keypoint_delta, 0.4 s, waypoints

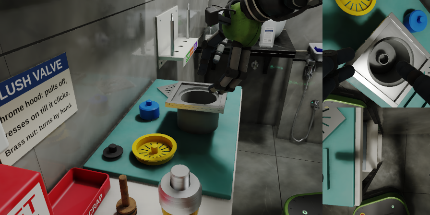R 173 254 837, -34 94 -2, 18 9 98, 126, tips 0 -75 146, 12 74 147, -12 74 147. L 94 202 501, -41 91 7, -33 -22 92, 49, tips 0 32 144, 12 -33 146, -12 -33 146. Camera 1199, -2 47 88, 100 3 0

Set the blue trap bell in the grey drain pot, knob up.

R500500500500500501500500501 L376511583505504503533510505t500504501i500498501m500498501
